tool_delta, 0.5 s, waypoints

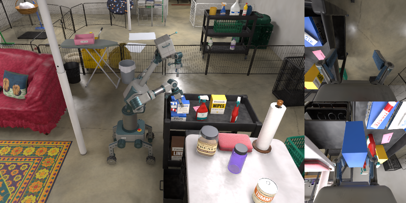R 246 1100 1485, 42 91 2, 0 -2 100, 49. L 262 1147 2076, 0 100 1, 0 -1 100, 96. Base. Camera 2086, 0 59 81, 100 0 0

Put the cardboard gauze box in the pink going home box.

R499510496501500499499 L501509502501500500500 B457617647
